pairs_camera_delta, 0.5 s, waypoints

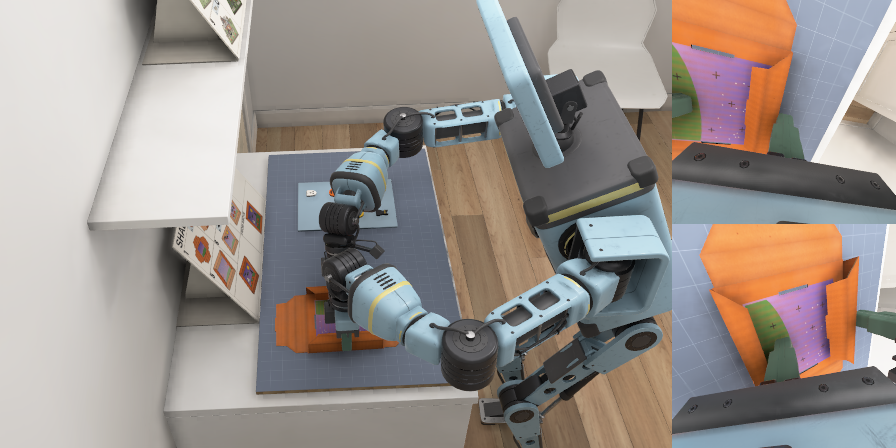R 15 185 1606, 4 95 32, 5 32 -95, 0. L 23 261 1505, 3 82 58, 6 58 -81, 0. Base. Camera 1279, -2 -72 -70

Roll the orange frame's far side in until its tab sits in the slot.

R: position x=+0 y=+10 z=+9 rotation rx=+0.6 ry=+0.2 rz=-0.2 | L: position x=-1 y=-14 z=-22 rotation rx=+4.1 ry=-0.1 rz=+0.0 | base forward=+0 left=+0 turn_left=+0.0
